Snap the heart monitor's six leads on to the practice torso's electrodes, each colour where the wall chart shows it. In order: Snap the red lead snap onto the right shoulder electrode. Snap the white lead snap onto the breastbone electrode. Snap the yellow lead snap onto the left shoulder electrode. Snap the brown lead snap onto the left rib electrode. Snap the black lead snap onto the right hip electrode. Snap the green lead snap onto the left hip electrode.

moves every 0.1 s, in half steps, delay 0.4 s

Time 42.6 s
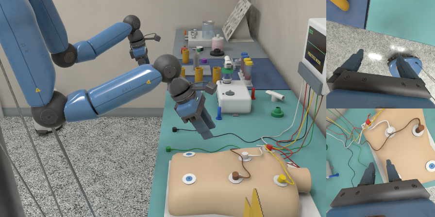C526 R533626464551586502473518405034e428595444 L482633612524597506498506400094e407593560

R468502603492486503500
R468504603494486504500
R471514602494486504500
R473526598494488504500
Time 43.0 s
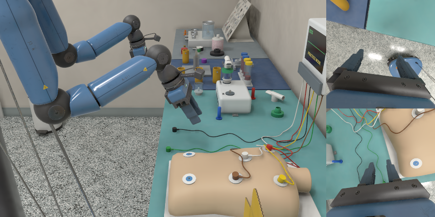C526 R526626487549587502484512402034e429595448 L482633612524597506498506400094e407593560

R473544589494488504500
R475560581495488502500
R478572565495490502500
R483576552496492503500
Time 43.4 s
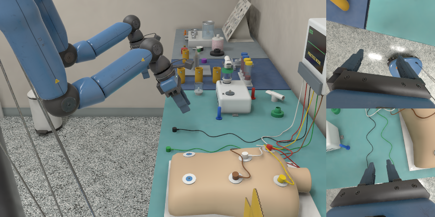C526 R519629509547588502494505400034e432594456 L482633612524597506498506400094e407593560

R488566537499494502500
R494548521500496500500
R496528509
hold
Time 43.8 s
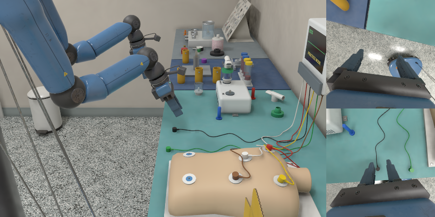C526 R514643526545589501501500400034e435591464 L482633612524597506498506400094e407593560

hold
hold
R500514500
R500528500
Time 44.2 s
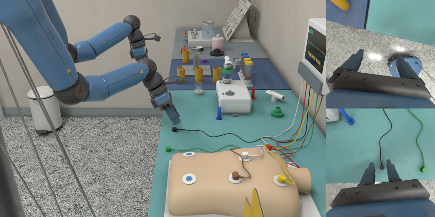C526 R512652530545589501504500400034e436590467 L482633612524597505498506400094e407593560

R498530499
R499528497
R500524500
R500516500
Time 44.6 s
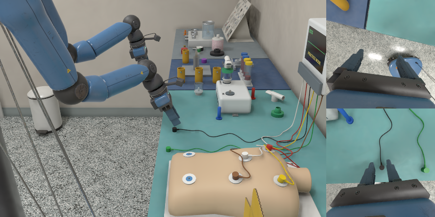C526 R512654530545589501504500400034e436590468 L482633612524597506498506400094e407593560

R498508499
hold
hold
hold
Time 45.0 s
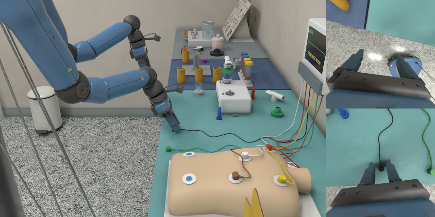C526 R512660530545589501504500400034e437590468 L482633612524597506498506400094e407593560

R500500500502500501466
hold
hold
hold
hold
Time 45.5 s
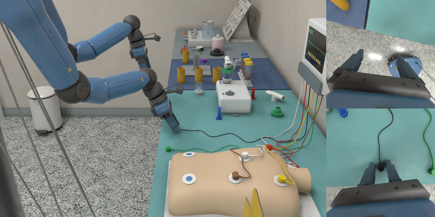C526 R512660530545589501504500400034e437590468 L482633612524597505498506400094e407593560

hold
R500488496
R500470491
R499448484498500499500
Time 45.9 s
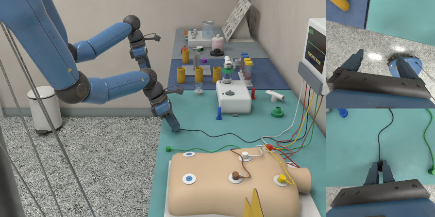C526 R512660530545589502504500400015e437590468 L482633612524597505498506400094e407593560

R501424476496500498500
R502410465495502497500
R502404456493504496500
R502412443492504498500
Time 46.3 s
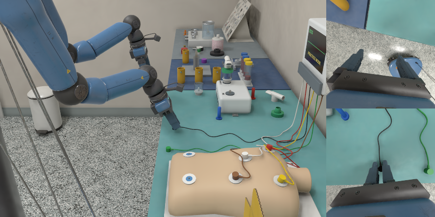C526 R512656529545589502504500400015e436590467 L482633612524597505498506400094e407593560

R504424426490504497500
R501442409491504496500
R502460398491506496500
R501478391489506495500
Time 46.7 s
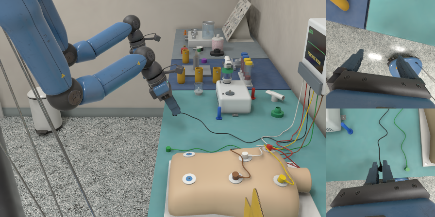C526 R513636520547588498502497400015e433592462 L482633612524597505498506400094e407593560

R502492389489504495500
R502498389491504496500
R502500389491504496500
R499510394490504497500
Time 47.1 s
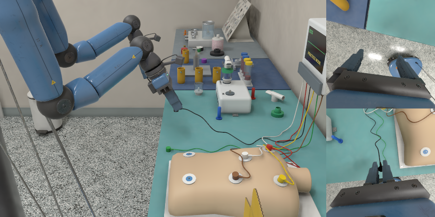C526 R513625500549587491499491400015e429594454 L482633612524597505498506400094e407593560

R502524403493504496500
R503532419495504497500
R503532441496502498500
R502524465
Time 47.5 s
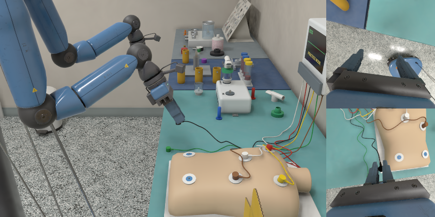C526 R514625476551584484496484401015e420596445 L482633612524597505498506400094e407593560

R502512487
R501502498
hold
hold
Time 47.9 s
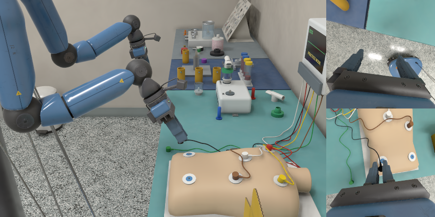C526 R515632460552583481494481402015e412596440 L482633612524597506498506400094e407593560

R511506496
R522514496
R527516496498500499500
R522516496
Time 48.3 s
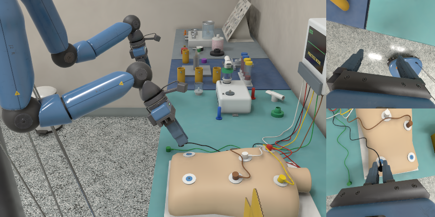C526 R515632459552583480494481402015e412596440 L482633612524597505498506400094e407593560

R513516497
R505514498
R500518496
R501522494
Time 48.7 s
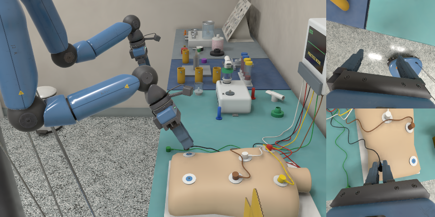C526 R520635458552583480494480402015e414596441 L482633612524597506498506400094e407593560

R501526494
R502534492
R504534493
R504532493
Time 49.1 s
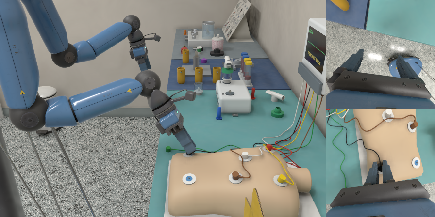C526 R521638458553582480493480402015e415596442 L482633612524597505498506400094e407593560

R503524495
R502514496
R501506498
R500500500
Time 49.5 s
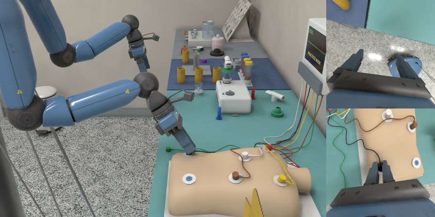C526 R521639458555581480493480402015e415596442 L481633612524597505498506400094e407593560

R500498500
hold
hold
R501500498500500500519
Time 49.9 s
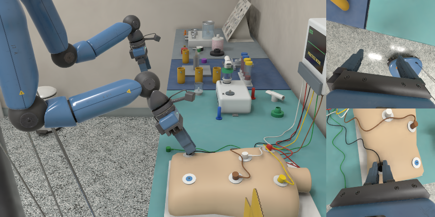C526 R521639458553583480493480402015e415596442 L482633612524597505498506400094e407593560

hold
hold
hold
hold
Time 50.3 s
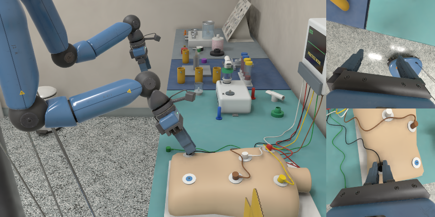C526 R521639458553583480494480402015e415596442 L482633612524597506498506400094e407593560

hold
R499498502
R498492504
R495476513
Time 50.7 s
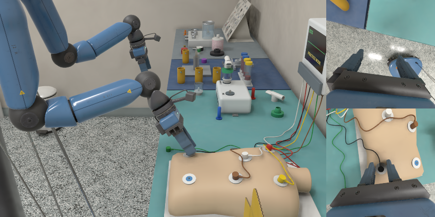C526 R521639457553583480494480402034e415596442 L482633612524597506498506400094e407593560

R488462528502500501500
R481458551505502503500
R472464573509502504500
R467482588513502506500
R464508594515502505500
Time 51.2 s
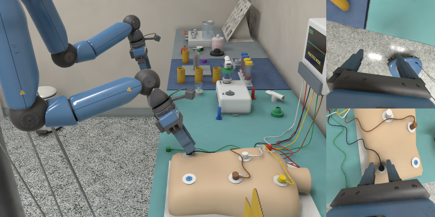C526 R520636459553583480494480402034e415596442 L482633612524597506498506400094e407593560

R468536587515502505500
R471560575514502507500
R477574560514502507500
R481576546513502505500
